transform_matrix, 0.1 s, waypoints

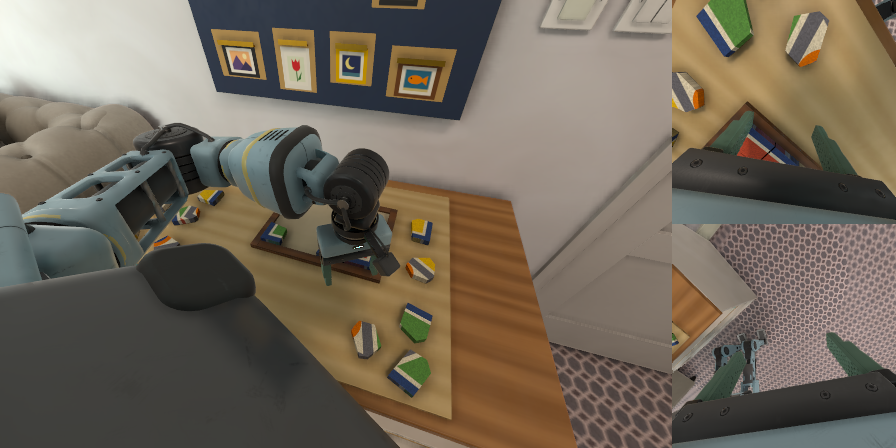R 376 -446 333, 0 0 -100, 0 -100 0, 110. L 415 219 68, 1 0 -100, -84 54 -1, 80. Base. Head 43 46. Camera 196 55 478, 51 48 -71, 68 -73 0
right matrix: 1.000 0.000 0.001 0.376 0.000 -1.000 -0.001 -0.446 0.001 0.001 -1.000 0.333; gripper: 0.110
left matrix: -0.539 -0.842 0.010 0.415 -0.842 0.539 0.000 0.219 -0.005 -0.008 -1.000 0.068; gripper: 0.080
base: 0.000 0.000 0.000
head: 0.749 0.796

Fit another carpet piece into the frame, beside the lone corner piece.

right matrix: 1.000 0.000 0.001 0.376 0.000 -1.000 0.000 -0.446 0.001 0.000 -1.000 0.333
left matrix: -0.926 -0.378 0.007 0.424 -0.378 0.926 -0.003 0.171 -0.006 -0.006 -1.000 0.068
head: 0.745 0.796
